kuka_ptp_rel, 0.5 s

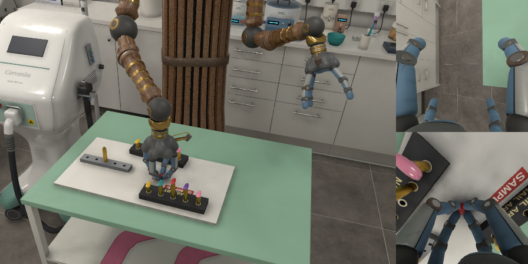R joints 27 39 -69 53 38 -73 53, 726 -206 820, 0 0 -100, 88 -48 0, 18, tips 0 -19 179, 19 0 178, 0 18 179, -20 0 179. L joints 18 -1 2 120 1 -84 87, 624 440 1079, 54 19 -82, 31 -95 -2, 195, tips 0 110 179, 110 0 179, 0 -110 179, -110 0 179. Torso joints 618. Base. Camera 1797 -212 1721, -83 11 -55, 10 99 4

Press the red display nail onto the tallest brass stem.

R: PTP_REL {A1 9.24, A2 -0.67, A3 -4.87, A4 9.36, A5 -0.45, A6 -4.60, A7 -7.37}
R: GRIP(3.2)
L: PTP_REL {A1 0.01, A2 -0.08, A3 0.01, A4 0.10, A5 0.02, A6 0.01, A7 -0.01}
